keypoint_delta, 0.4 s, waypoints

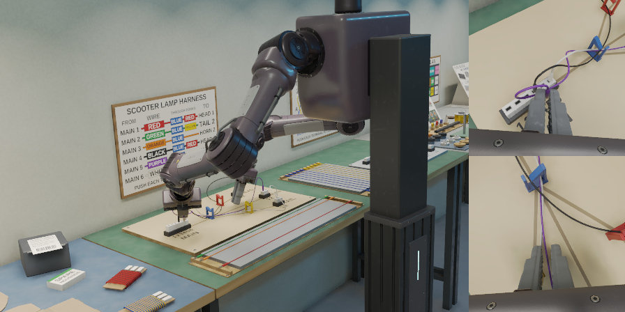R -27 606 1840, -31 94 -13, -39 0 92, 10. L -188 586 1673, -7 71 70, 99 0 10, 4. Base. Camera 1442, -1 24 97, 100 5 0

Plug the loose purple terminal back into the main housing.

R491518502525505497515506503 L500500500495500500504500501 B500500500
